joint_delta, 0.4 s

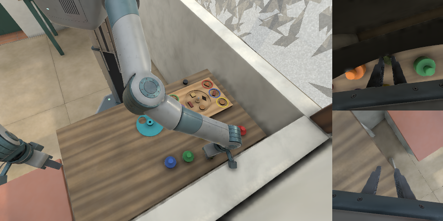R joints 76 0 -100 62 -99 75 -112, 657 73 99, 0 0 -100, -5 -100 0, 38. L joints 73 23 120 68 97 63 117, 434 736 23, 0 0 -100, 55 -83 0, 20. Torso joints 892. Base. Camera 681 547 804, -49 -9 -87, -23 97 3

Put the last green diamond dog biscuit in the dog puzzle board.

R500501500502500500501500 L539489487600509516394497 B500500500
